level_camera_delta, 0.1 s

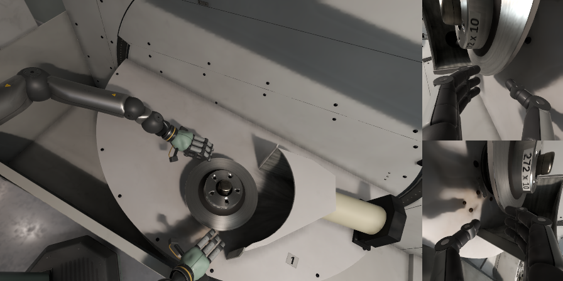R 122 811 84, 57 59 57, 42 -80 42, 45, tips 0 -32 145, 23 30 147, 0 30 147, -23 30 147. L 91 803 399, 82 54 -21, -53 84 12, 45, tips 0 32 145, 23 -31 147, 0 -31 147, -23 -31 147. Camera 893, 13 86 50, 99 -15 0

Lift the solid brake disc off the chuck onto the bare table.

R507501511503500497501t500500500i500500500m500500500r500500500 L511504497499500497500t500500500i500500500m500500500r500500500
